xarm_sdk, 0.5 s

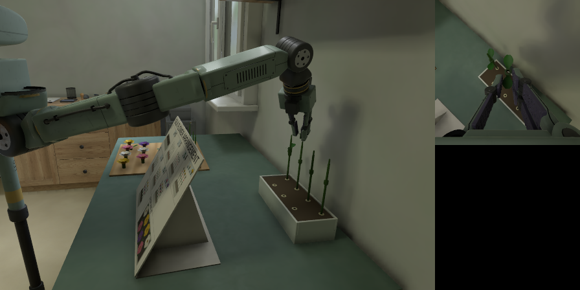R 971 -52 257, 36 34 -87, 68 -74 -1, 18. Base. Camera 565 -778 465, 20 93 -31, 98 -21 2
arm.set_servo_cartesian([970.6, -52.1, 256.8, -179.3, -30.0, 42.3])
arm.set_gripper_position(129)
base.move(0.0, 0.0, 0.0)

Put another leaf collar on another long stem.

arm.set_servo_cartesian([971.0, -54.8, 234.4, -179.7, -30.0, 42.3])
arm.set_gripper_position(115)
base.move(-0.1, -0.1, 0.0)
